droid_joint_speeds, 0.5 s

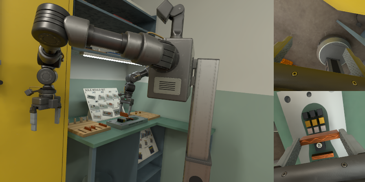R joints 88 59 -113 108 -56 -3 -117, 460 -362 103, 6 20 -98, 96 -28 0, 81. L joints 102 45 -119 99 -68 5 143, 519 362 170, 0 0 -100, 0 -100 0, 110. Torso joints 870. Base. Camera -79 934 409, 32 -94 -9, -94 -33 8

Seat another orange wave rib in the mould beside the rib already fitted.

[-0.04, 0.33, -0.09, -0.14, 0.08, 0.10, -0.46, 0.35, -0.01, 0.00, 0.00, -0.01, 0.00, 0.00, -0.01, 0.00, 0.002, 0.000, 0.000, 0.000]
